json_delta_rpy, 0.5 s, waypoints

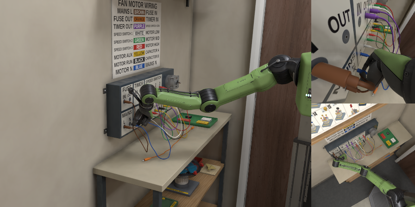R 451 -688 150, 32 -38 -87, -93 -30 -21, 0, tips 16 36 106, 18 55 109, 6 45 64, -10 43 57. Base. Camera 1421 387 647, -69 -67 -25, -70 71 2

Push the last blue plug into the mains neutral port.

{"arm": {"position": {"x": 4.9, "y": -15.2, "z": 2.0}, "rotation": {"roll": 0.5, "pitch": -2.0, "yaw": 0.0}, "thumb": {"thumb_x": 4.2, "thumb_y": 20.4, "thumb_z": -13.1}, "index": {"index_x": 5.3, "index_y": -20.2, "index_z": -15.3}, "middle": {"middle_x": 0.0, "middle_y": 0.0, "middle_z": -1.1}, "ring": {"ring_x": 0.0, "ring_y": 0.0, "ring_z": -1.2}}, "base": {"forward": 0.1, "left": 0.0, "turn_left": 0.0}}
